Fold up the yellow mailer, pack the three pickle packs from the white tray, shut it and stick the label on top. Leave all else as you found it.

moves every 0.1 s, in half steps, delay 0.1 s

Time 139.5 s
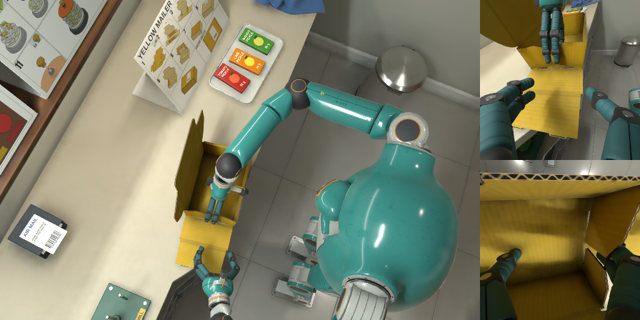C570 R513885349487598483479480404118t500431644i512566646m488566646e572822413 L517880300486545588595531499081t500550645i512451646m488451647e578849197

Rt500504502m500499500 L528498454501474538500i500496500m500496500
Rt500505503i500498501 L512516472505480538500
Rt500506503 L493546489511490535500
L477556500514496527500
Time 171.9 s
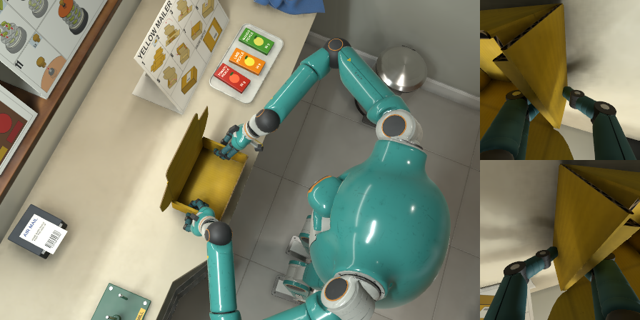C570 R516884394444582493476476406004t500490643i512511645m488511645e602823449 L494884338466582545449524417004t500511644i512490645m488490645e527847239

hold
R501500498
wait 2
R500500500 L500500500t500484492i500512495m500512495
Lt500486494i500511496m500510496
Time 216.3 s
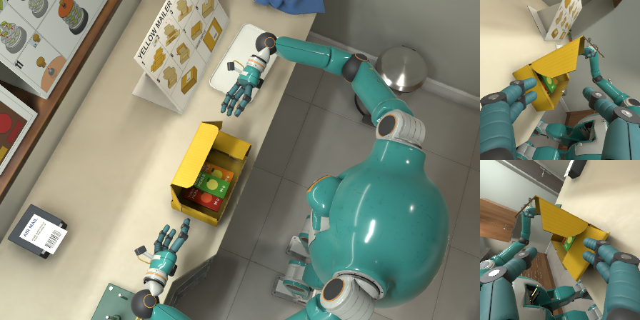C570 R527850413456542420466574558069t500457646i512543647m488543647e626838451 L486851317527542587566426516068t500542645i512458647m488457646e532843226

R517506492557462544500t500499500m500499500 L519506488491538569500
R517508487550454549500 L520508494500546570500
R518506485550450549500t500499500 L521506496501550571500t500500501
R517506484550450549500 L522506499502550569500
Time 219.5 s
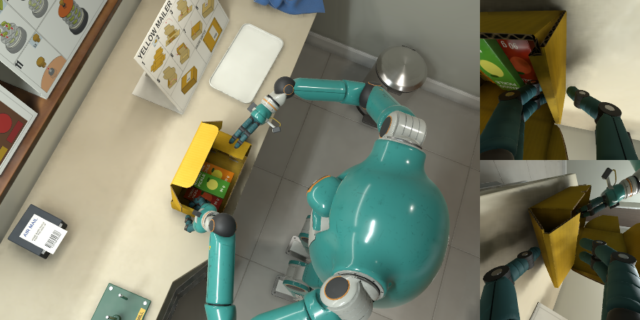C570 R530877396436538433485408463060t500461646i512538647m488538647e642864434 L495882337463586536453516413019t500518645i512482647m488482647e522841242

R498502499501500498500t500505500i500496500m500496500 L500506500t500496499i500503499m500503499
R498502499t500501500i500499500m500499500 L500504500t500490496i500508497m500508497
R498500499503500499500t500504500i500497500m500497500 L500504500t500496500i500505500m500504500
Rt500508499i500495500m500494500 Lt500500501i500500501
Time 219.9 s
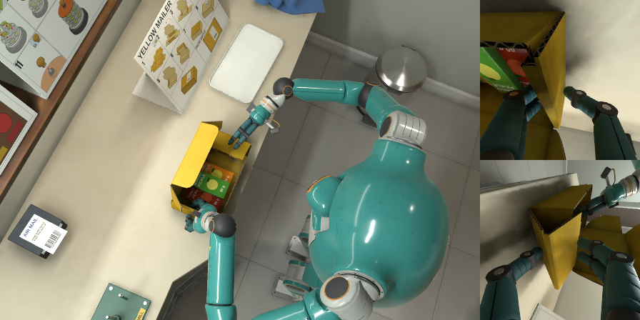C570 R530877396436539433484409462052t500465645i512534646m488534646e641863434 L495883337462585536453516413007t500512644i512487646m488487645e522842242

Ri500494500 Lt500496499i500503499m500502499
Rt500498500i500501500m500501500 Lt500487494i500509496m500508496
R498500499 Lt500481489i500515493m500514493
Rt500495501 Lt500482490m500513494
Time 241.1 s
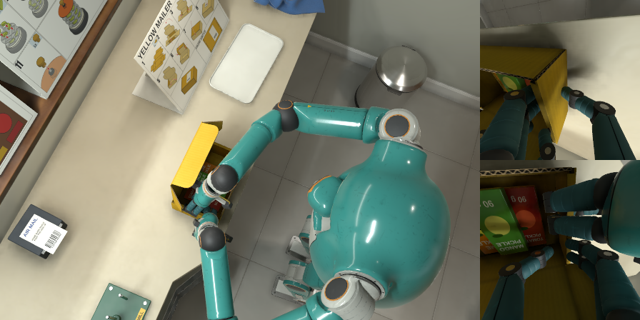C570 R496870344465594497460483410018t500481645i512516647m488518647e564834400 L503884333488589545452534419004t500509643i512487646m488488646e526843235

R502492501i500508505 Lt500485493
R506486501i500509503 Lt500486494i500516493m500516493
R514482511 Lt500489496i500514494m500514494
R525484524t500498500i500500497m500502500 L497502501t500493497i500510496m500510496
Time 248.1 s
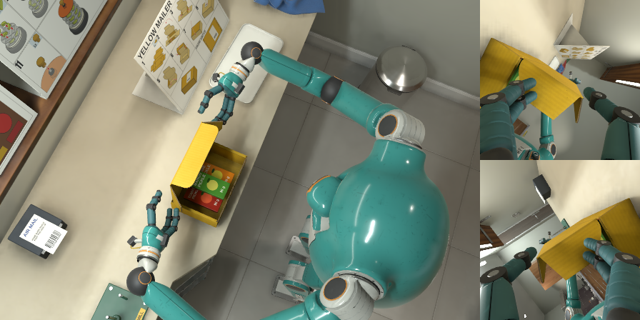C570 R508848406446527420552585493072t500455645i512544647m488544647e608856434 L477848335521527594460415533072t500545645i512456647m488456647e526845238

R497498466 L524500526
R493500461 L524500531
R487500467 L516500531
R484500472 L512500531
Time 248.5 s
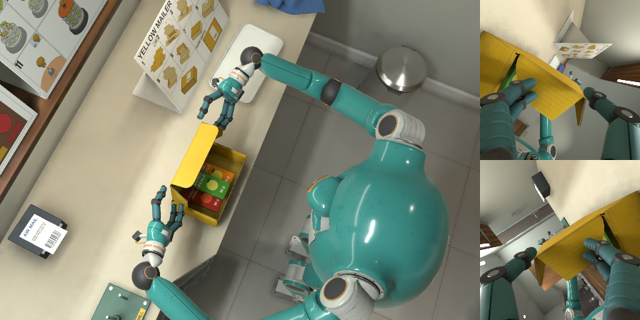C570 R507848400446527420552585493072t500455645i512544647m488545647e608858432 L481848340521527594460415534073t500545645i512456647m488455647e526846240

R484500476 L507500527
R490500485 L503500518
hold
hold
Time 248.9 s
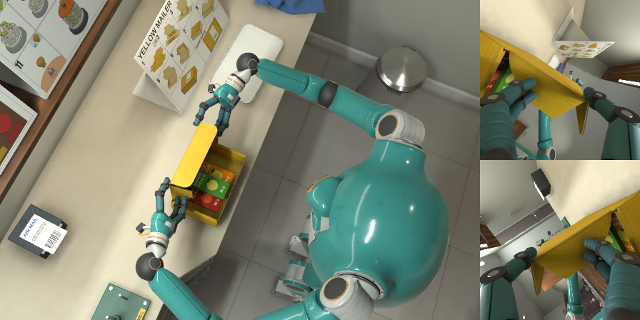C570 R504848396446527420552585493072t500455645i512544647m488545647e606858431 L482848344521527594460415534073t500545645i512456647m488455647e526847242

hold
R506504494510494511500 L507504500501506514500m500500499
R513508487518488520500 L517508499504512528500
R518510485518486528500 L521510496508514533500
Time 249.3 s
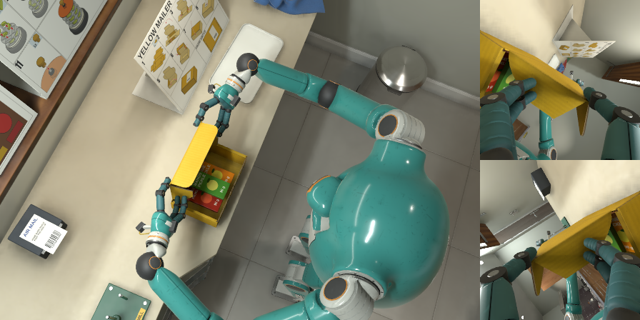C570 R505849395447528420548588499073t500455645i512544647m488545647e606858431 L483849344522528593467412535073t500546645i512456647m488455646e526847241

R522510487515488533500 L523510493514512532500
R523510488514490534500 L525508489516512531500
R523510488513490533500 L525510489515510533500m500500501
R523512488513490533500 L525512489515510533500
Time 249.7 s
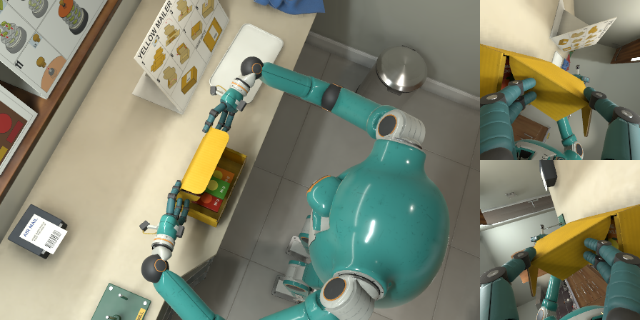C570 R510851392448526418526596514074t500454645i512545646m488545647e611862429 L488851342524526594492404528074t500546645i512455646m488455646e530852239

R523514488514490534500 L524514491517510534500
R522516487516490535500 L524516491516510535500m500501500
R521516489516490535500i500498501 L523518493514510534500
R515514490518492532500 L518514494510510534500
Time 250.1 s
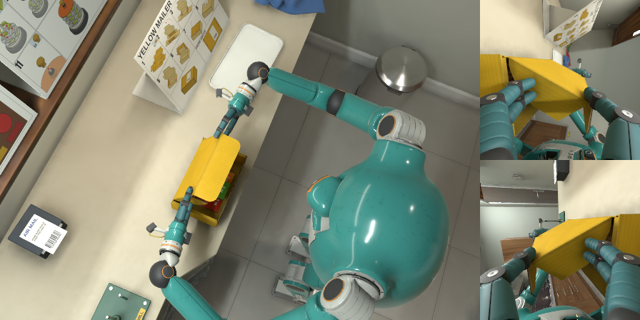C570 R516854390448523417501597526075t500454645i512546646m488545647e616867427 L494854340525522594519403518074t500546645i512454646m488455647e536857237

R510510495520492529500 L512510496507508535500t500499501i500502501
R508504498524492526500 L507504497502508536500
R507502500528492524500i500496500 L505502496499508537500
R506502501530492523500 L503502495497508536500t500499500i500502500
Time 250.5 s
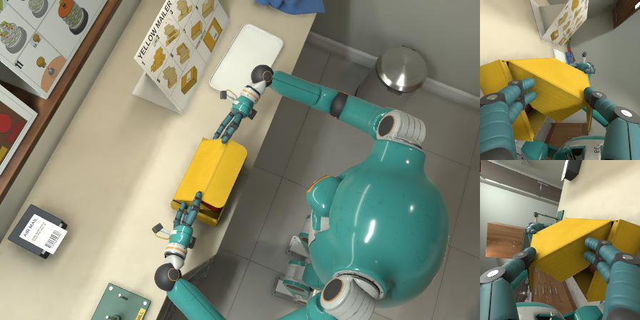C570 R518856390448526419481589541074t500454645i512545647m488545647e618867427 L496856338524527593544411514074t500546646i512455647m488455646e537858236

R505504503530492523500i500499500 L501502494497506536500t500498499m500503500
R506504501529494522500t500501501i500501500 L501502494496506537500t500500499i500499499m500500501
R507504500528494524500 L503504495496506537500m500499500
R507506500527494526500 L505506496501508538500i500499500m500499500
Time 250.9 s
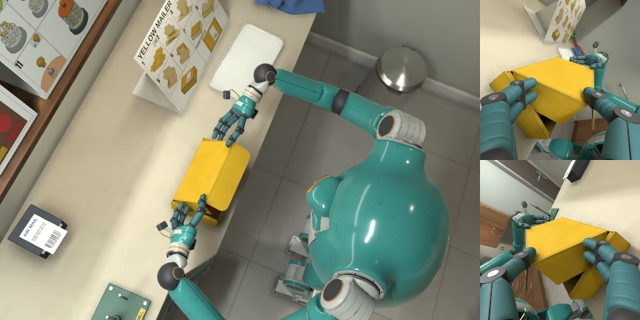C570 R519857390447535423464573558073t500454646i512544647m488545647e619866429 L496857337520535591567427514072t500546645i512456647m488456647e537856234

R507508497526494527500 L508508495504508535500
R507508497523492528500t500502500 L509508496504508535500
R509508496523492528500 L509508496503506537500
R509510496523494528500t500502499 L509510496504506535500
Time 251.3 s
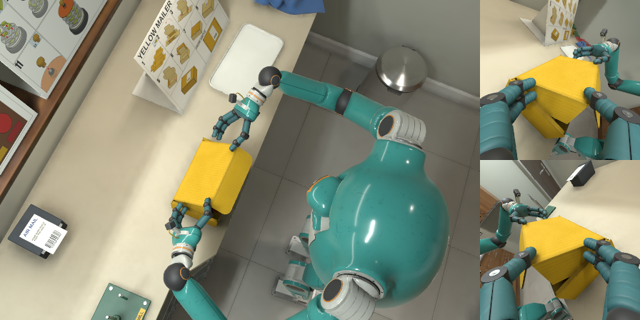C570 R521858390444538426448553567073t500454646i512544647m488545647e623867429 L498858336515538591585448508074t500546645i512455647m488455647e540858232

R509510496525494529500 L509512496504508535500t500499501
R508512495527492526500 L508512498502510536500
R508512495528490524500 L508512498500510535500
R508512495527490521500 L508514498497510536500
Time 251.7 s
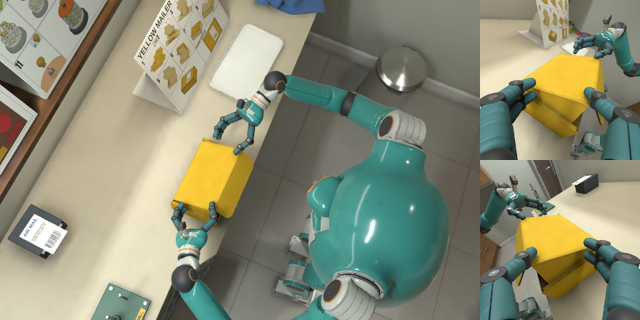C570 R523861389440540431436527571072t500455645i512544647m488545647e627868428 L499861336510540591596472502074t500546646i512455647m488455647e543860230

R507514492528490519500t500499500 L510516499495510535500
R507514492530490520500t500499500 L510516499494510536500
R507514492528492519500 L510516499496508533500
R503510495516494512500t500499500 L507510500496506521500
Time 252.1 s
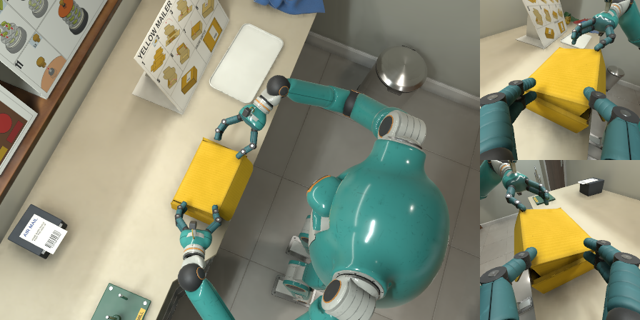C570 R524864388439545435428502569072t500455645i512544647m488545647e629868429 L501864335505545589600498495073t500546646i512455647m488455647e544860228

Lt500500499
R500500500 Lt500500499
hold
R496496502498502496500 L498496499500500496500
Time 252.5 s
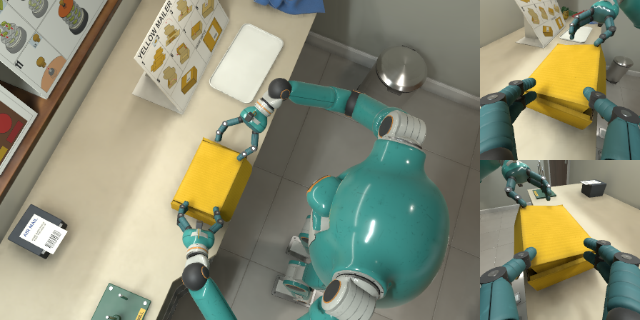C570 R524865387438546436427496568073t500454645i512544647m488545647e629868429 L502865335504546589600504493073t500545645i512455647m488455647e544860228

R481480512480504483500 L490478497502498478500t500501500
R466462521461504467500 L480458498503494457500
R463454522454506460500 L472452504504492447500
R471454517456504461500t500499500i500501500 L468458511503492445500
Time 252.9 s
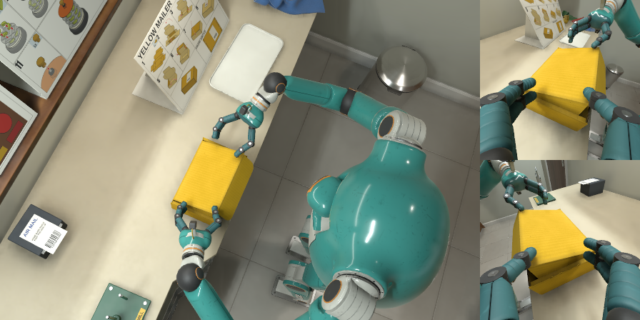C570 R520859390444543429430521568073t500454645i512544647m488545647e620864431 L499859335511543590598483496073t500545645i512455647m488455647e539857231

R485458505479494469500 L465470519499490448500
R495458492509482477500t500498500i500502500m500501500 L461482530495486450500
R505458477533472485500 L447492552489478453500
R508458463546464490500t500498500i500502500m500502500 L433494576481472458500
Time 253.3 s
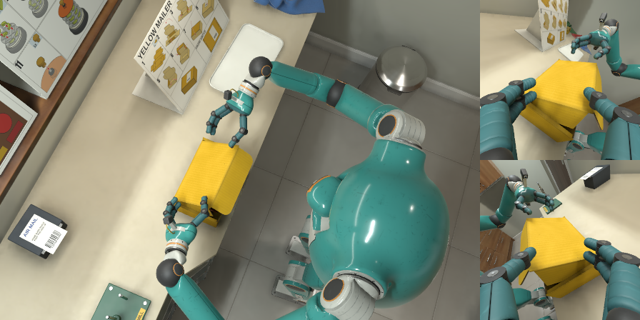C570 R518850390458548423432540562075t500453645i512545647m488545647e607854436 L491853340519538590584447505073t500546645i512455647m488455647e530853240

R513460452552462492500 L428494596475470459500
R514464443552462492500t500498500i500502500m500502500 L432496604475470459500t500501500i500499500m500499500
R510470438550462491500m500502500 L453500593475470459500
R505476433547462491500i500502500m500502500 L476504579474468461500
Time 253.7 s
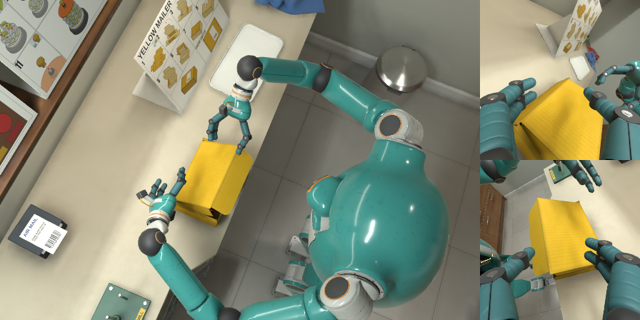C570 R521842379482576438418524552078t500451645i512547647m488547647e588835435 L477852361514548586560426531074t500546645i512455647m488455647e519842261

R498486438541468494500e423420465 L496520561476470462500
R491498441531476495500e440428468 L512540549476470462500
R481512442516488496500e454462465 L518564544476470462500
R478522444 L518572539478472463500
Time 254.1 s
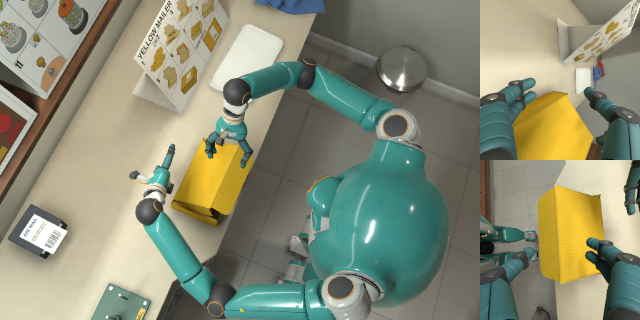C570 R520840367498591459409515539080t500451645i512548647m488548647e574822428 L477858373512560579527421555075t500546645i512455647m488455647e517839272

R484516465 L513550524486482477500
R493502489499500502500 L504514509
hold
hold
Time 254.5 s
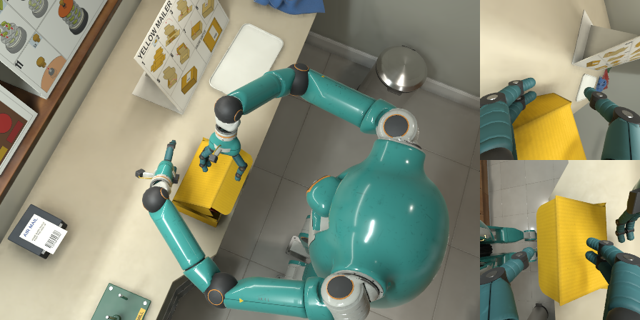C570 R517843361498592460409515539080t500451645i512548647m488548647e572822424 L479867378512565575510424564075t500546645i512455647m488455647e518840275

R507520497502500508500 L514508499
R512538496507498516500 L527514498e505512480
R513546498509498520500 L526516495
R508542498509500520500 L519508495
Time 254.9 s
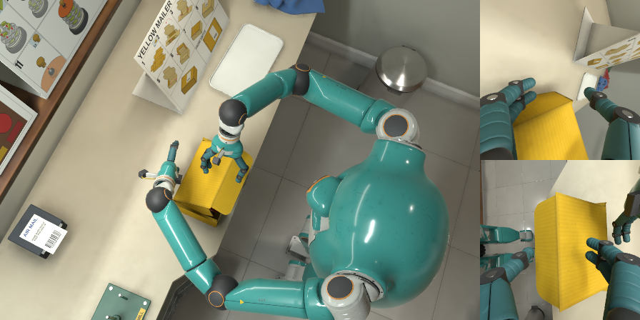C570 R518848360491592463408507539080t500451645i512548647m488548647e575827427 L482869377512565575510424564075t500546645i512455647m488455647e518842272

R500542500507500516500 L511506497501500498500
R493540503506500513500 L504504500
R484536507
R478534510
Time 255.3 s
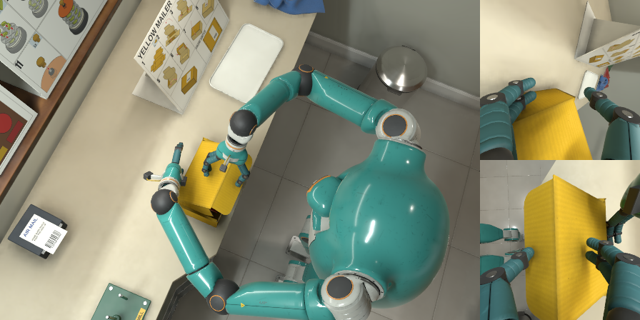C570 R518857360481593468408495539081t500450645i512548647m488548647e578831428 L484870377512564576510423563075t500546645i512455647m488455647e519843271

R472532511498500499500 L502502501500498500500
R475530511
R493530503504500509500 Lm500499500
R510528495507500519500t500504501
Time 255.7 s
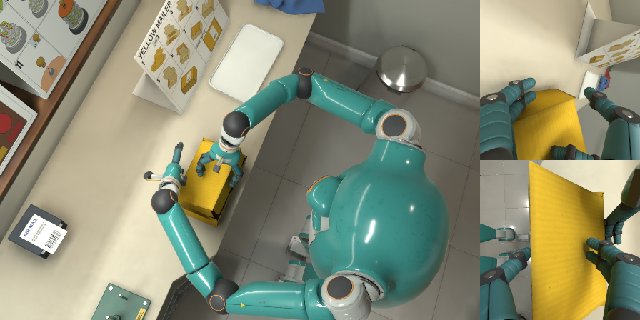C570 R513863363481593467408495539084t500447645i512548647m488549647e579834427 L484870377512565575510424564075t500546645i512455647m488455647e519843271

R513520494505500515500t500505501
Rt500506501
Rt500505500m500498500
Rt500507500i500497500m500495501
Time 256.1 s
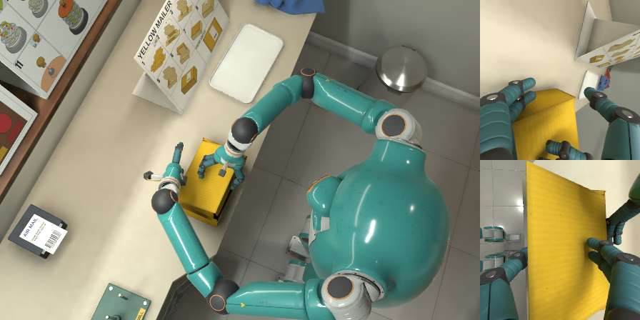C570 R515866362473592470409486538085t500448646i512548647m488553646e581836429 L484870377512565575510424564075t500546645i512455647m488454647e519843271

Rt500506500
R510500495499500495500t500501500i500499500m500498500
R521500492496502488500t500499500i500502500m500501500
R522502490493502484500t500497500i500504500m500500501
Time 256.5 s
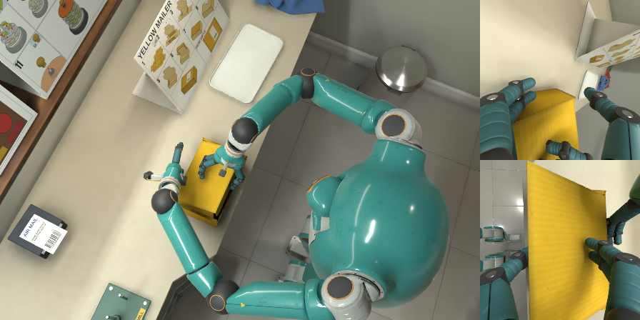C570 R516866361475592470408488538085t500449645i512546647m488556646e581836429 L484870377512565575510424564075t500546645i512455647m488454647e519843271

R520506491493500481500t500498500i500503500m500496501 L500500500
R513516494491500476500t500497500i500502500m500495501
R507524497489500475500t500496500i500504500m500494501
R504520498493500481500t500496500m500494501
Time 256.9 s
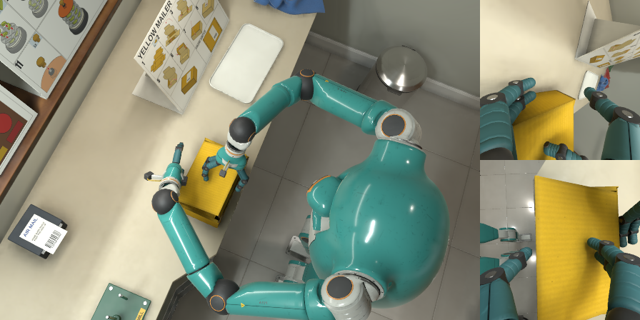C570 R519868360486593465408501539093t500446646i512550647m488562645e580837427 L485870377511564576510423564075t500546645i512455647m488454647e519843271

Rm500493502
Rm500492502
Rm500491502
R503502499m500489502 L497494498
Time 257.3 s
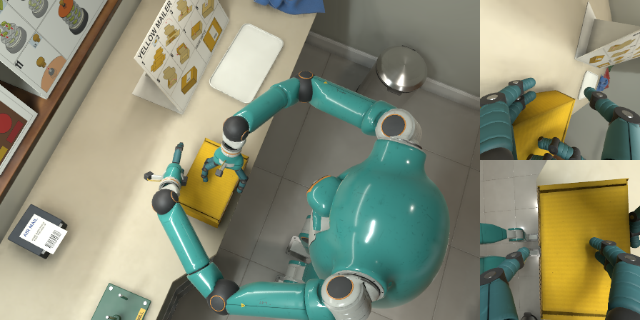C570 R519869360490593464408506539097t500443646i512553647m488563645e580837426 L484870377511564576510423564075t500546645i512455647m488454647e519843271

R503482499 L476466490500502500500
R503460499497502493500t500501500i500501500m500489502 L454438479501504503500t500499500
R500456500495512492500t500503500i500499500m500498501 L446446470498506515500t500496500i500503500m500503500
R501470503495522490500t500507501i500495500m500498501 L448474462496510530500
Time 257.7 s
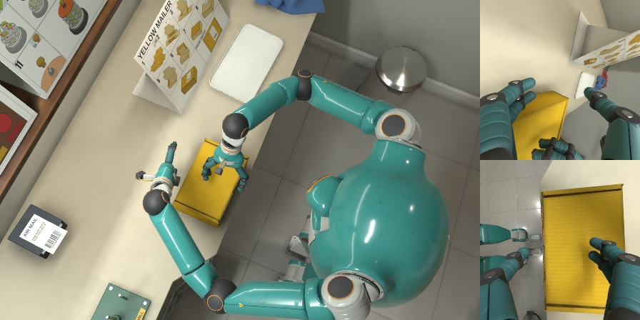C570 R519862360492592462410510543092t500444646i512553647m488552647e578834426 L477861373510565575515424564073t500545645i512455647m488455647e516837271

R500480504494530487500t500499500i500500499m500500499 L449490457494514545500t500495500i500503500m500504500
R499482506492534486500t500503500i500498500m500496499 L446492453493514554500t500489499i500509499m500509499
R498484508492534486500t500500499i500501499m500500499 L446494451493516559500t500499500i500501500m500501500
R497486510492534486500t500503500i500496500m500499500 L446498446491516558500t500493500i500506500m500506500
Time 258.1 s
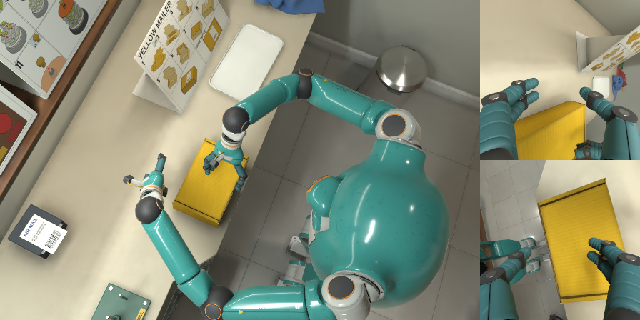C570 R519858361491591459424520562086t500447646i512551647m488550646e579834427 L465859363493570571548440564059t500537645i512461646m488461646e515834263

R494486513494534487500t500501500i500499500 L445500443491516558500t500499500i500503500m500503500
R495486516494534487500t500502500i500499500m500499500 L445500441494516557500t500495500i500504500m500504500e505496445
R494486517492534486500t500503500i500497500m500497500 L445500441494516557500t500498500i500503500m500503500
R493488519492534486500i500499500m500498500 L445500441493516559500t500496500i500503500m500503500
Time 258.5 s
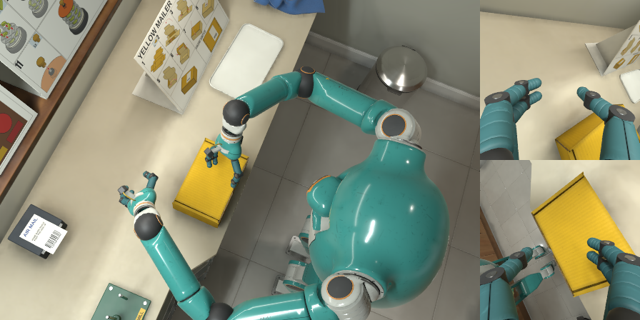C570 R518855364490590457445531578083t500449646i512549646m488550646e580833429 L452858350471566569576471559052t500534645i512465647m488464646e516833252

R493492524494534487500t500503500i500497500m500497500 L444502442488516558500t500489498i500509499m500509499
R492492525494536487500i500499500 L444502442485514556500t500496500i500505500m500505500
R491492527492536486500i500497500m500497500 L444504445471512555500i500505500m500504500
R490492529492534486500t500505500i500494500m500494500 L444510445458510554500t500497500i500503500m500503500
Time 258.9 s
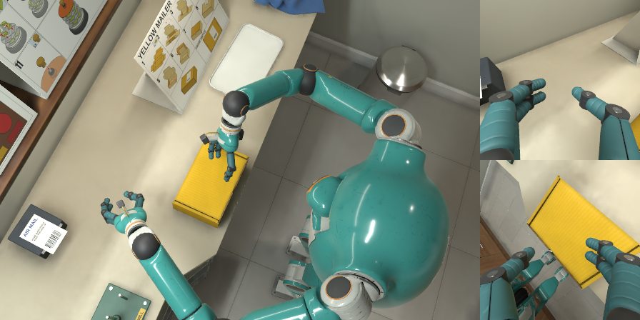C570 R516853370487588455471540587077t500452646i512547646m488547646e582833431 L439859337452559565585514550040t500528645i512471646m488470646e518833244

R487494532494534487500t500499500i500499500m500499500 L444512450453510554500t500489498i500508499m500508499
R486496534494534487500t500504500i500496500m500496500 L443520447452508555500t500497500i500504500m500504500
R486496534492534486500t500501500i500501500m500500501 L443526447452508555500t500502501i500500501m500500501e501496491
R488494535492534486500i500497500m500497500 L443530444453506554500t500498500i500502500m500502500e503502495
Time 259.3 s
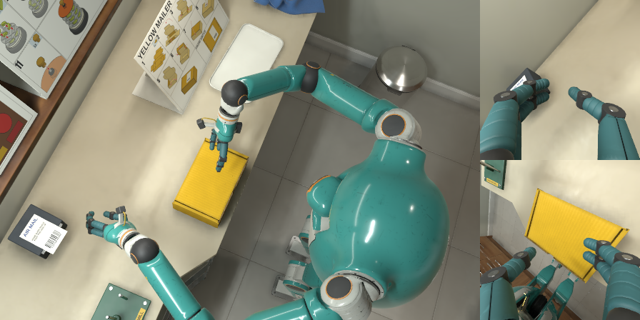C570 R513852377484587454498546589071t500455646i512543646m488543647e583833433 L427862325432555548572562530031t500524644i512475646m488475646e517831242

R488496539494534487500t500501500i500499500m500499500 L441532443453506554500t500499501i500503500m500502500
R484496542494534487500t500500499m500500499 L442534446453508554500t500498500m500503500
R483500543492534486500t500504500i500497500m500498500 L441540443452508555500t500491497i500508498m500508498
R485500540493532489500t500502500i500499500m500499500 L445536448454506552500t500498500i500504500m500504500
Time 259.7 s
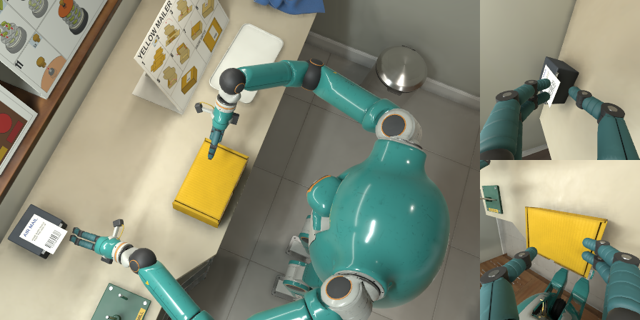C570 R510851386481587454526550583069t500456645i512542646m488542646e585831435 L413869313415539535541591499024t500520644i512479646m488479646e519836244

R492500525497520493500 L468524469471504532500t500498500i500502500m500502500
R498500511499508497500 L490508489t500492498i500507498m500506498
Lt500500501i500501500m500500501
Lt500496499i500504499m500504499
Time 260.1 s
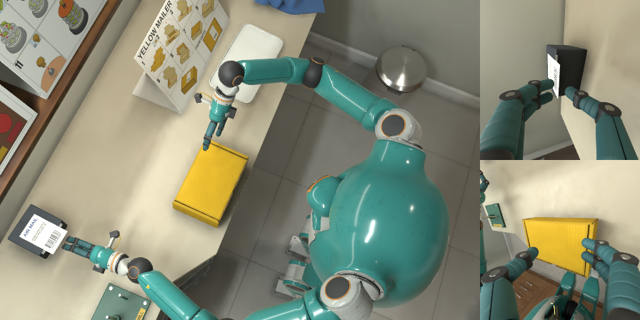C570 R509851389480587454535550579066t500458645i512541646m488541646e586831435 L409872308411531533528595486012t500514643i512485645m488484645e521840246

L497502501t500503503i500499502m500500502
L481506507t500501501i500499501m500500501
L466510514t500500501i500500501m500501501
L465508516m500501500
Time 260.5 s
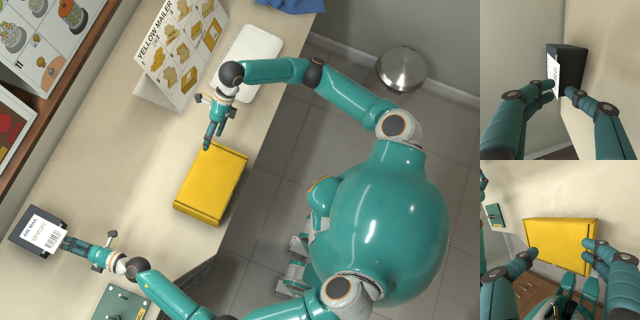C570 R509851389480587454535550579066t500458645i512541646m488541646e586831435 L405873310411531533528595486015t500516645i512484646m488483647e519840251

L471504513t500497499i500502499m500502499
L479500511t500497500i500504500m500505500
L486500508
Li500503501
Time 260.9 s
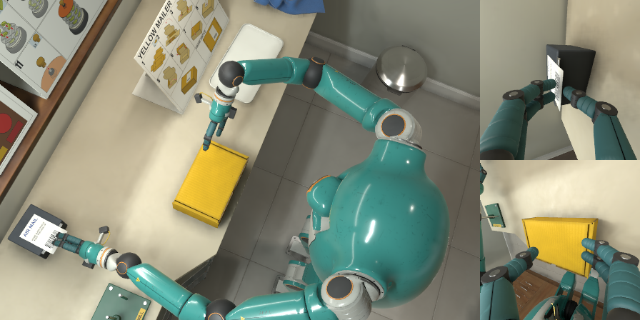C570 R509851389480587454535550579066t500458645i512541646m488541646e586831435 L400874312411531533528595486008t500513645i512487646m488487646e517838259

L497500501t500498500i500501500
Lt500499500i500501500
Lt500498499i500502499m500502499
Lt500498500i500503500m500503500
Lt500497500i500504500m500504500
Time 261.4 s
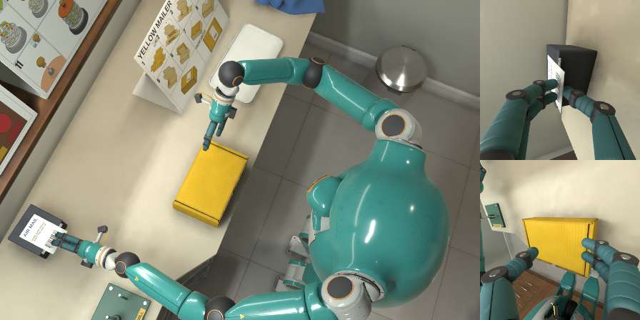C570 R509851389480587454535550579066t500458645i512541646m488541646e586831435 L400874312411531533528595486004t500511645i512489646m488490646e517838260

Lt500497501i500504501m500504501
Lt500497501i500504500m500505500
Lt500500499i500501500m500501500
Lt500498498i500501498m500501498
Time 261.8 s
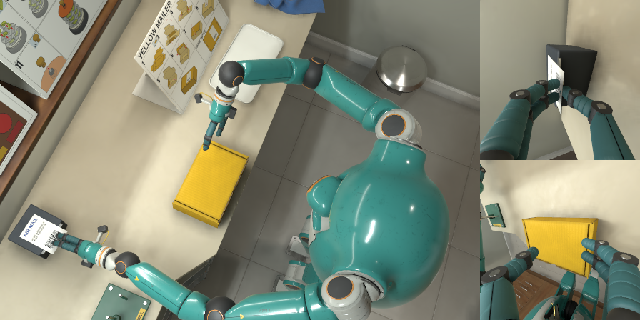C570 R509851389480587454535550579066t500458645i512541646m488541646e586831435 L400874312411531533528595486000t500509646i512492647m488493647e517838259

Li500501499
Lt500495499i500503499m500503499
L500500500
Li500504499
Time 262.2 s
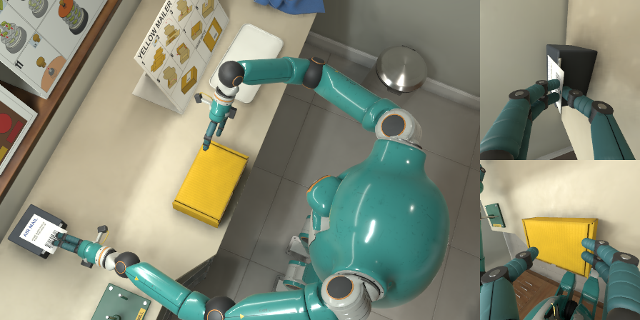C570 R509851389480587454535550579066t500458645i512541646m488541646e586831435 L400874312411531533528595486000t500508645i512492647m488493647e517838259

Lm500504499
hold
L500494500
L500484500
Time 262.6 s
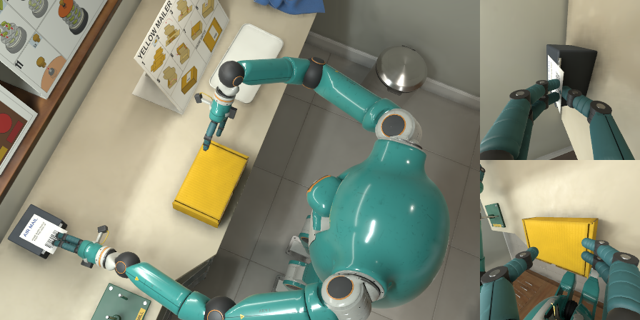C570 R509851389480587454535550579066t500458645i512541646m488541646e586831435 L400874312411531533528595486000t500508645i512492647m488493647e517838259

L503474499
L508466498
L513460494
L514456492
